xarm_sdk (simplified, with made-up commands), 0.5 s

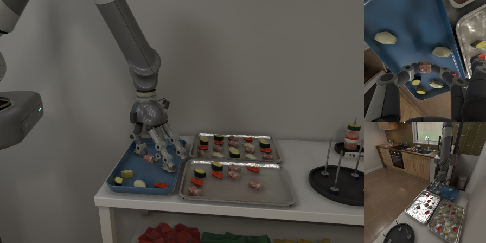R 484 46 62, 1 -1 -100, 69 -72 2, 28, tips 0 -27 176, 30 111 168, 0 25 178, -30 114 166. Base. Camera 455 -827 491, 14 93 -35, 99 -15 -1
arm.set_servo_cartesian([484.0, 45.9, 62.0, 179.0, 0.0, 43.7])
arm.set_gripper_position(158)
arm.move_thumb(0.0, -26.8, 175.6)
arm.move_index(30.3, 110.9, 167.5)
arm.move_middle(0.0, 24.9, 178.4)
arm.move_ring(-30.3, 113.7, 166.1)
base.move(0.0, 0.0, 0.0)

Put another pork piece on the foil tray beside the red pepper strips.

arm.set_servo_cartesian([573.0, -13.2, 73.0, 179.1, 0.0, 39.6])
arm.set_gripper_position(76)
arm.move_thumb(0.0, -22.8, 174.5)
arm.move_index(30.3, 110.8, 167.6)
arm.move_middle(0.0, 18.8, 176.5)
arm.move_ring(-30.3, 113.6, 166.2)
base.move(-0.2, 0.0, 0.0)
